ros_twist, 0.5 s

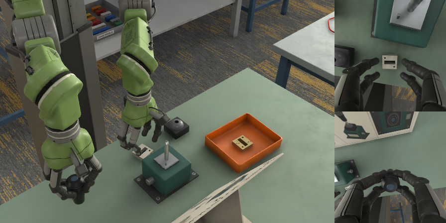R 393 -405 161, 0 0 -100, -40 -91 0, 12, tips 19 -14 145, 18 15 145, -18 14 145, -18 -13 145. L 357 -142 49, 0 0 -100, -7 -100 0, 48, tips 18 32 146, 18 -32 147, -18 -32 146, -18 32 147. Base. Camera 854 -740 827, -43 62 -65, 82 57 0

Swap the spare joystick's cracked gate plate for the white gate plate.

right_twist: {linear: {x: 0.000, y: 0.000, z: 0.000}, angular: {x: 0.00, y: 0.00, z: 0.00}}
right_gripper: {position: 0.000}
right_thumb: {thumb_x: 0.000, thumb_y: 0.000, thumb_z: 0.000}
right_index: {index_x: 0.000, index_y: 0.000, index_z: 0.000}
right_middle: {middle_x: 0.000, middle_y: 0.000, middle_z: 0.000}
right_ring: {ring_x: 0.000, ring_y: 0.000, ring_z: 0.000}
left_twist: {linear: {x: 0.000, y: 0.001, z: -0.041}, angular: {x: 0.00, y: 0.00, z: 0.00}}
left_gripper: {position: 0.060}
left_thumb: {thumb_x: 0.000, thumb_y: 0.014, thumb_z: 0.000}
left_index: {index_x: 0.000, index_y: -0.012, index_z: 0.002}
left_middle: {middle_x: 0.000, middle_y: -0.013, middle_z: 0.000}
left_ring: {ring_x: 0.000, ring_y: 0.012, ring_z: 0.000}
cmd_vel: {linear: {x: 0.000, y: 0.000}, angular: {z: 0.000}}
